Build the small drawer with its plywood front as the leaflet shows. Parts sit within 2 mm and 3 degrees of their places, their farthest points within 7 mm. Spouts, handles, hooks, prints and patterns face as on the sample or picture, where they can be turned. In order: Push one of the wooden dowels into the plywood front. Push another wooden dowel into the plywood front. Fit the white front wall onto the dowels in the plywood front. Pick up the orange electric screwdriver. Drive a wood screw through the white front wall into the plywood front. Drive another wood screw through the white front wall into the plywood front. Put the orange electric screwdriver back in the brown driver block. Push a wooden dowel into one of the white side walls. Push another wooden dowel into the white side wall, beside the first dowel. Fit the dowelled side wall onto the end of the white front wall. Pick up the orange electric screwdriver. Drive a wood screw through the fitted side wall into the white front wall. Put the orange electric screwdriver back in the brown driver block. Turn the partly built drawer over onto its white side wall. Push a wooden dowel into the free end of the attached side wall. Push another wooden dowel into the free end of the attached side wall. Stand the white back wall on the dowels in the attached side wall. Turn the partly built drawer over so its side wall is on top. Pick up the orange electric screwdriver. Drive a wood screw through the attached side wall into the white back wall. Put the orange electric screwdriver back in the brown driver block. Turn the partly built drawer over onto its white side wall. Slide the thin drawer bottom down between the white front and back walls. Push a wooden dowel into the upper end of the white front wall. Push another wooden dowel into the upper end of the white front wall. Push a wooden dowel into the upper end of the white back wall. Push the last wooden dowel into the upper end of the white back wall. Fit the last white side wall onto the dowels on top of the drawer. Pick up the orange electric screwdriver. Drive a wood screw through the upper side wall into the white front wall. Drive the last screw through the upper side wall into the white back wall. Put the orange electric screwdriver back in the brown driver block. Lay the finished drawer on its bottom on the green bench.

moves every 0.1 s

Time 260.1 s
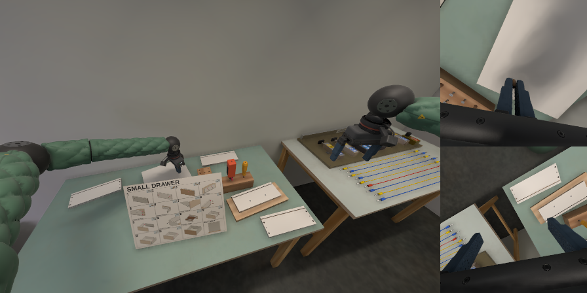C539 R618599353500600500400500500110e694554251 L433684414500600500429500570006e350580329

L446499488e475496477
L445499487e475497475
L446499487e478497477
L447499488e480496478
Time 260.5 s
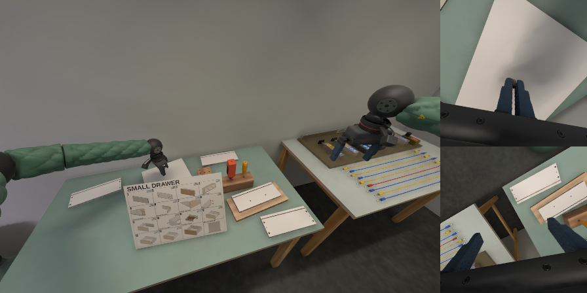C539 R618599353500600500400500500110e694554251 L413684409500600500429500570006e338578317

L447498488
L447499488
L446500487
L446499487e485497479
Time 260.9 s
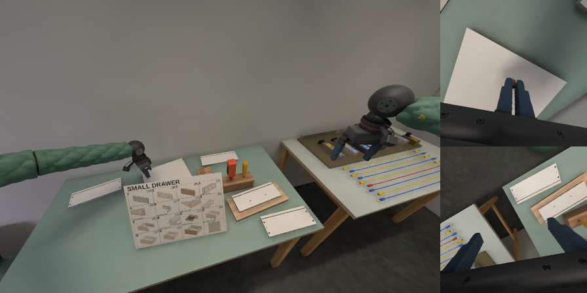C539 R618599353500600500400500500110e694554252 L391684405500600500429500570006e328576305

L447499488e487496481
L446498488e487498479
L447499487e488499479
L448499488e490498482
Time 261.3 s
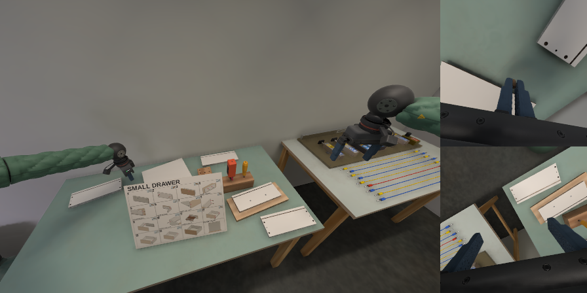C539 R618599353500600500400500500110e695554252 L366684399501600500429500570006e321574293

L450499489e492498485
L460502491e495499490
L472507493
L486512496
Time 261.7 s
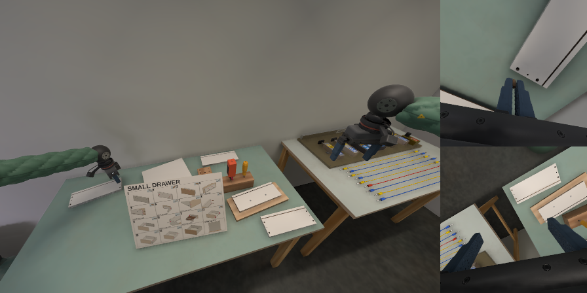C539 R618599353500600500400500500110e695554252 L349685396501600500429500570006e318572287

L495514498
L501509499
hold
hold
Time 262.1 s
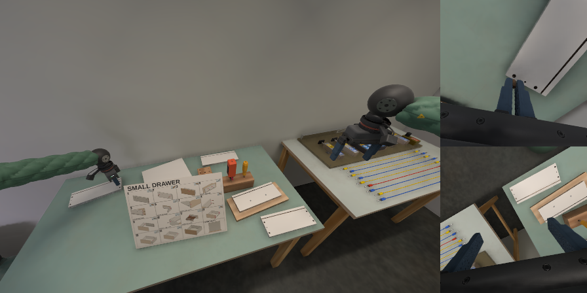C539 R618599353500600500400500500110e695554252 L347690395500600500429500570006e318574287

hold
hold
hold
L501499500
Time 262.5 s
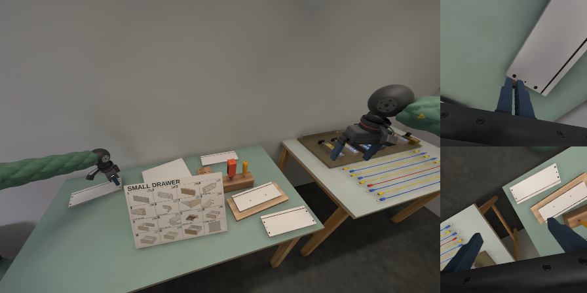C539 R618599353500600500400500500110e695554252 L348690396500600500429500570006e318574288

L502499500
hold
hold
hold
L499503499
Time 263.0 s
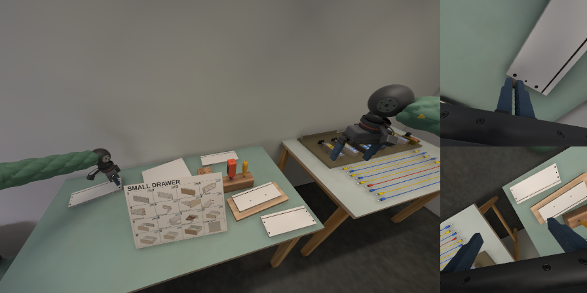C539 R618599353500600500400500500110e695554252 L348690396500600500429500570006e318574288

L498508499
L499511499
L500509499
L501507499
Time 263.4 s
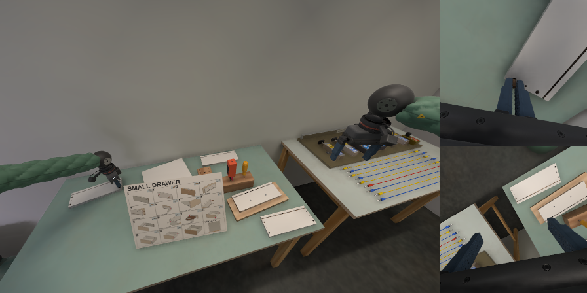C539 R618599353500600500400500500110e695554252 L347695396500600500429500570006e319576289

L500504499
L500502499
L500501499
L500501499
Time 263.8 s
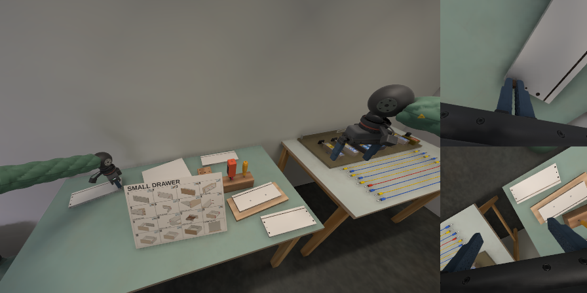C539 R618599353500600500400500500110e695554252 L347696396500600500429500570006e319577289

hold
hold
hold
L500500499500500500511
hold
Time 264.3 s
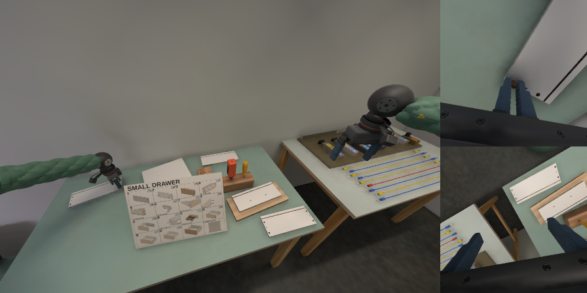C539 R618599353500600500400500500110e695554252 L347696396500600500429500570017e319577290

hold
L500498499
L500494499
L500487499
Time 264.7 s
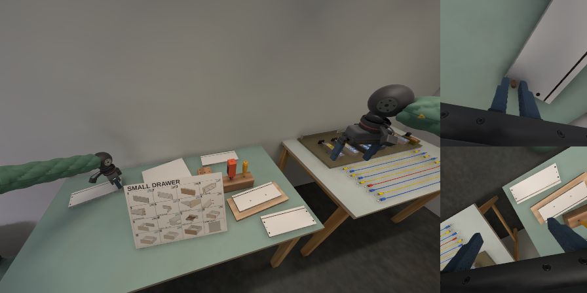C539 R618599353500600500400500500110e695554252 L347695396500600500429500570017e319577289

L498484501
L495488505
L494496506
L496504505
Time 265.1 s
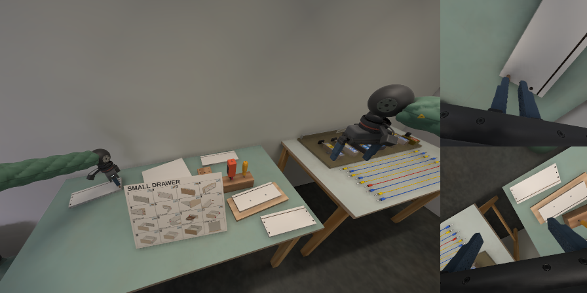C539 R618599353500600500400500500110e695554252 L345692398500600500429500570017e319576289

L498508502
L500508499
L500508498e506503511
L499509498e506504510
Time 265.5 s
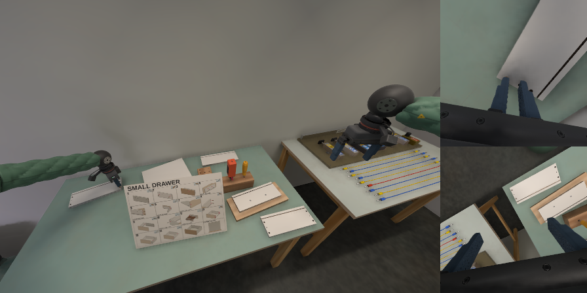C539 R618599353500600500400500500110e694554252 L345695399500600500429500570017e320577291

L499508498
hold
hold
hold
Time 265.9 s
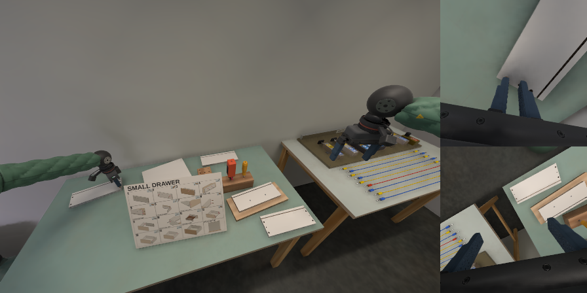C539 R618599354500600500400500500110e694554253 L345695399501600500429500570018e320577292

hold
L499500498
L500492498
L504483499
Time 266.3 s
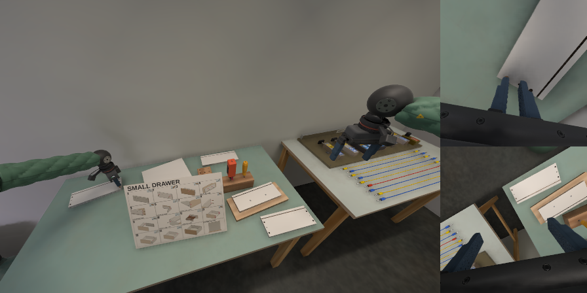C539 R618599353500600500400500500110e695554252 L345694398500600500429500570017e320576290

L511477500
L527482503
L541489507e511500521
L551495509e515502527
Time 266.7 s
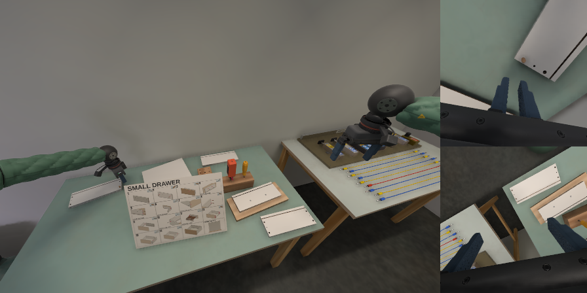C539 R618599353500600500400500500110e695554252 L355688400500600500429500570017e321575293

L554496510e517504529
L555497509e518506529
L555496509e520505531
L554495508
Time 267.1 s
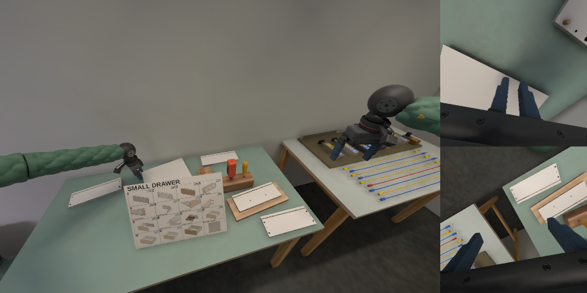C539 R618599353500600500400500500110e694554252 L381687405500600500429500570017e326575302

L554495509
L554496509
L555497509e527508533
L553496509e528505533
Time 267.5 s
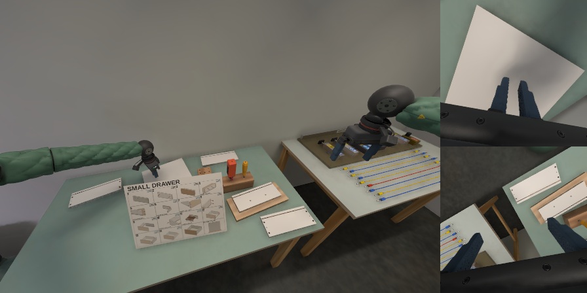C539 R618599353500600500400500500110e694554252 L404686409500600500429500570017e335578313

L555496510e530506533
L554496509e532507533
L554496509e533507532
L553496509e535507532
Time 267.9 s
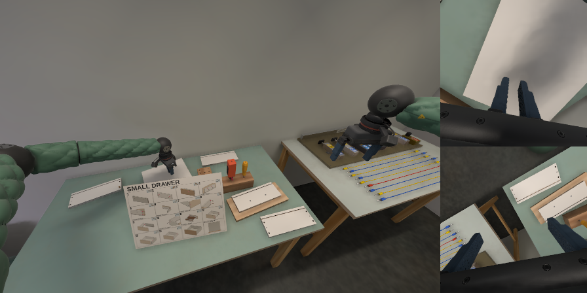C539 R618599353500600500400500500110e694554251 L424685413500600500429500570017e346579325

L553496509
L552496509
L553496509
L554496509e542506529
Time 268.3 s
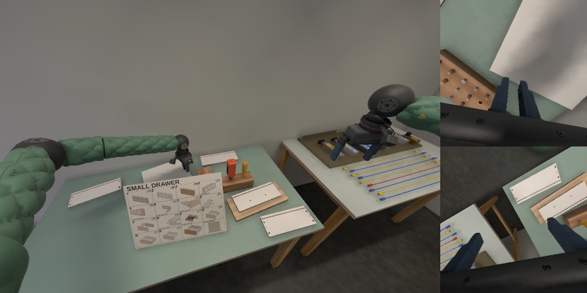C539 R618599353500600500400500500110e694554251 L450683417500600500429500570017e360582337

L549497508e542505527
L543497507e538507522
L533499505e532508517
L519505502
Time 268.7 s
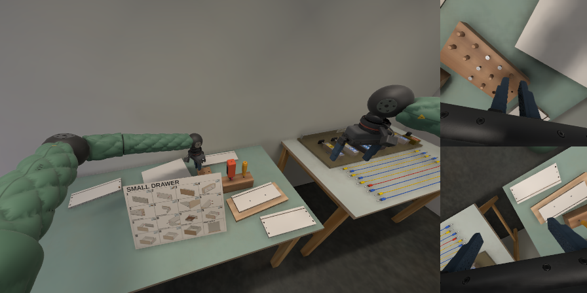C539 R618600352500600500400500500110e693554251 L465683420500600500429500570017e372583345

L507510500
L499508499
hold
hold
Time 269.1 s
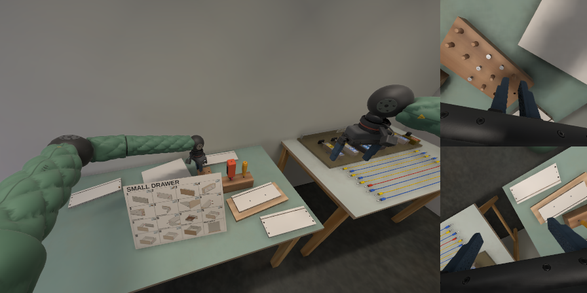C539 R617599352500600500400500500110e694554251 L467687420500600500429500570017e375585345

L500498499
hold
hold
hold
hold
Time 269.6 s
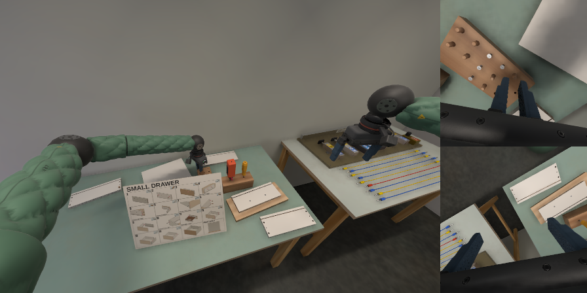C539 R618600352500600500400500500110e693554251 L467686420500600500429500570017e375585346

L498499499
L497499498
hold
hold
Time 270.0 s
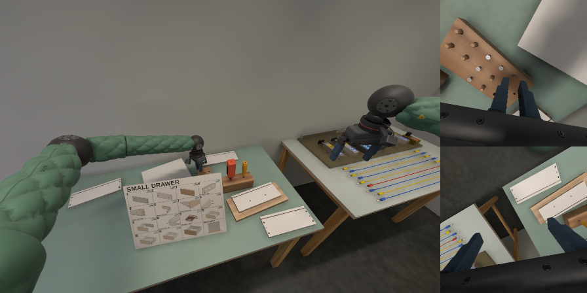C539 R618599352500600500400500500110e694554251 L467687420500600500429500570017e374585345

hold
L499504500
L499509500
L500513500
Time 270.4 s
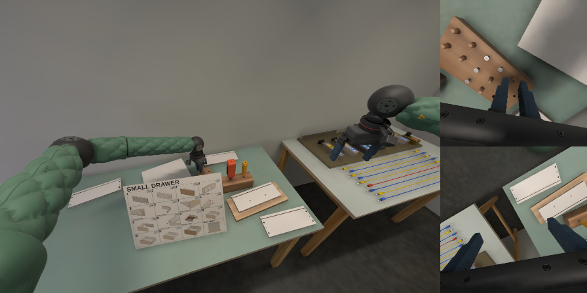C539 R618600352500600500400500500110e694554251 L467689421500600500429500570017e375586345

L500513500500500500500
L499511499
L499508499
L499503499
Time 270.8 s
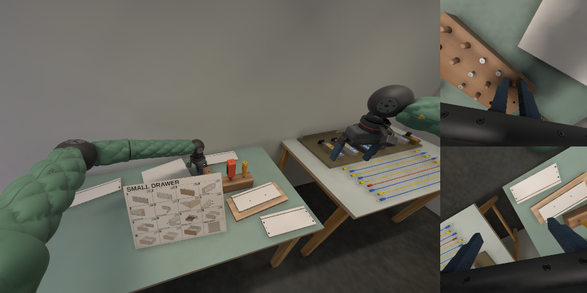C539 R618600352500600500400500500110e694554251 L467694421500600500429500570017e376589345

hold
L499498499500500500483
hold
hold
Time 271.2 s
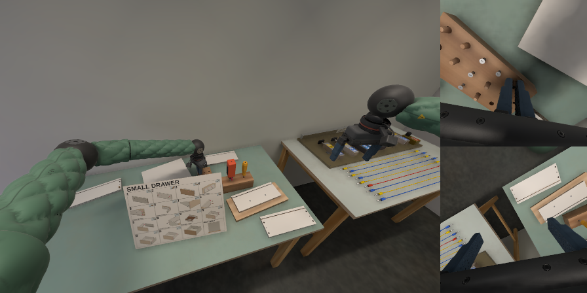C539 R618599352500600500400500500110e694554251 L467694421500600500429500570007e377590345

hold
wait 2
L499490499
L499481499e503492504
L495475498e499488503
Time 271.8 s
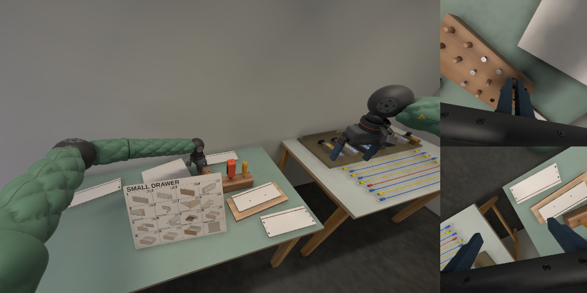C539 R618599352500600500400500500110e694554251 L467691421500600500429500570006e376587345

L489476497
L473483496
L458492494
L447499493e472496483
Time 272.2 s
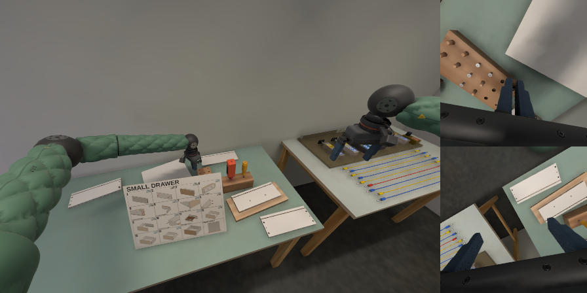C539 R617599352500600500400500500110e693554251 L456684420500600500429500570006e366583341

L443499493
L442498493
L443498493
L443498493e475497479
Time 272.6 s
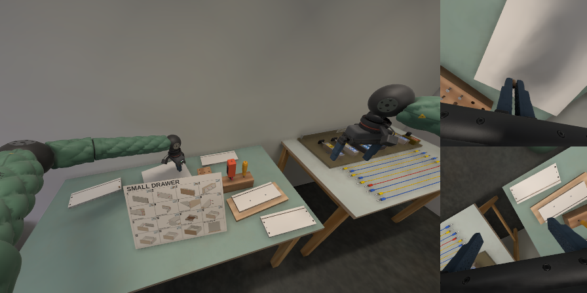C539 R618599353500600500400500500110e694554251 L433684417500600500429500570006e352581331

L443499493e477495480
L442499493e478495480
L442499492e478498478
L441498493e480498479
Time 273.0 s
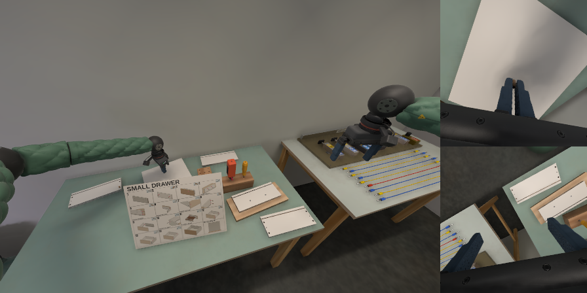C539 R618599353500600500400500500110e694554251 L412684415500600500429500571006e340578320

L441499493e481499478
L442499493e484498481
L444499492e485498481
L443498493e487499483
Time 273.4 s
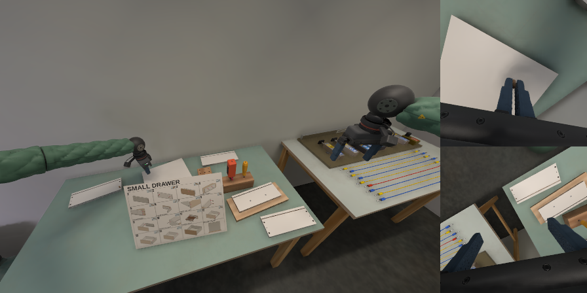C539 R618599353500600500400500500110e694554252 L385684412500600500429500571006e331576309

L442499493e487499481
L443498493e489501483
L443499492e491500486
L443499492e492499487
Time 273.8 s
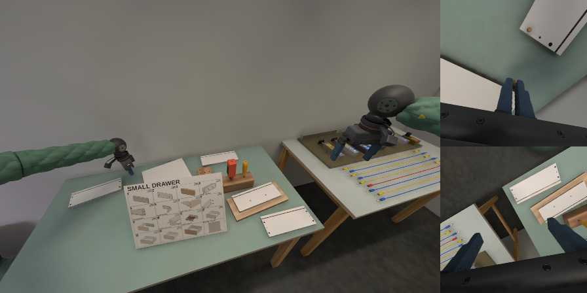C539 R618599353500600500400500500110e694554252 L361684409500600500429500570006e325575300

L447499493e494501489
L455502494e497503494
L468506496
L484511498
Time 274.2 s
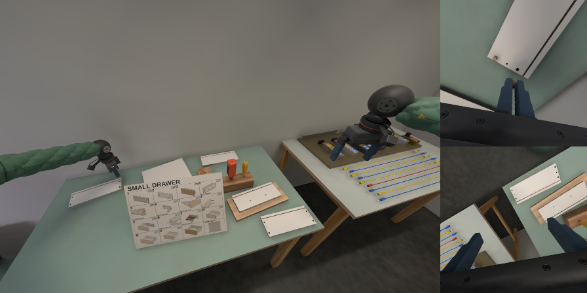C539 R618599353500600500400500500110e695554252 L343685407500600500429500571006e322574295

L494514499
L500510498
hold
L501498499
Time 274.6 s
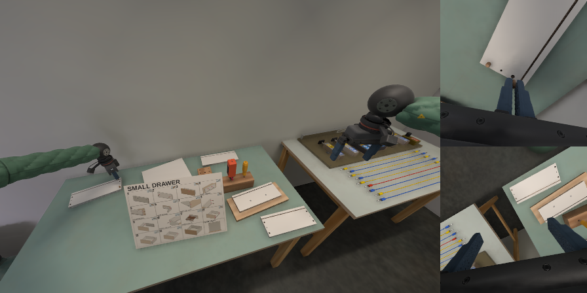C539 R618599353500600500400500500110e695554252 L341690407500600500429500570006e322576295

hold
hold
hold
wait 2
L501498499
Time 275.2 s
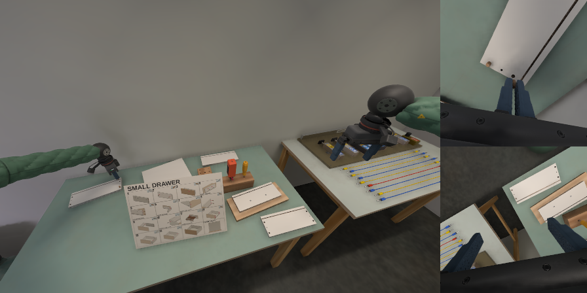C539 R618599353500600500400500500110e695554252 L341690407500600500429500570006e323576295

L502498499
hold
hold
hold
L500503499
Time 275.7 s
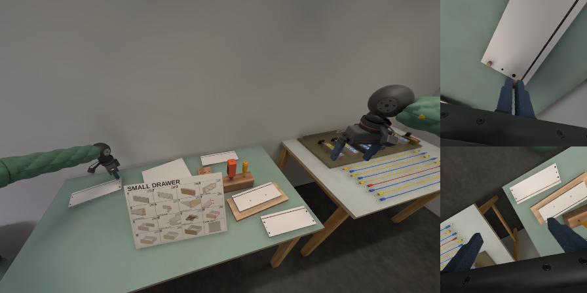C539 R618599353500600500400500500110e695554252 L341690407500600500429500570006e323576295

L500508499
L500511499
L501511499
L501508499501500500500
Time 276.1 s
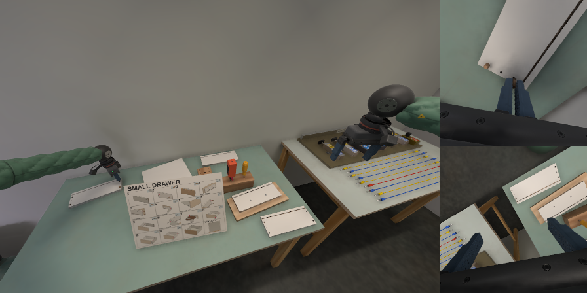C539 R618599353500600500400500500110e695554252 L341694407500600500429500570006e324579297

L500504499
L499503499
L499504499
hold
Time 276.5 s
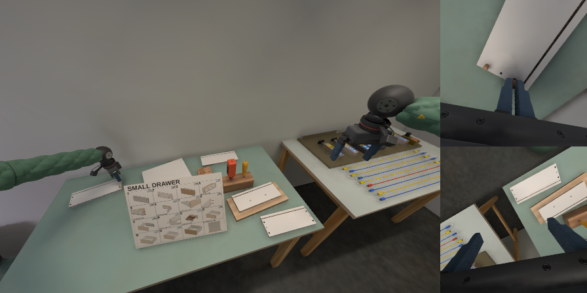C539 R618599353500600500400500500110e694554253 L341695408500600501429500571006e324579297

hold
L499500498
L499497498
L499498498
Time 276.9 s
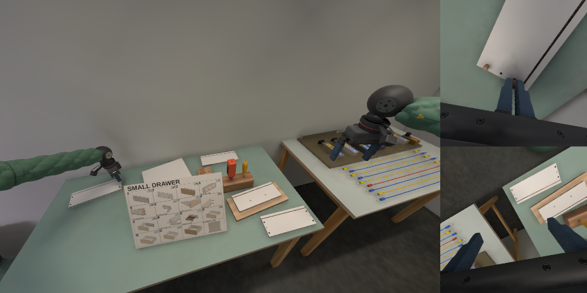C539 R618599353500600500400500500110e694554252 L341695407500600501429500571006e324579296

L499500499
L500502498
L500502498
hold
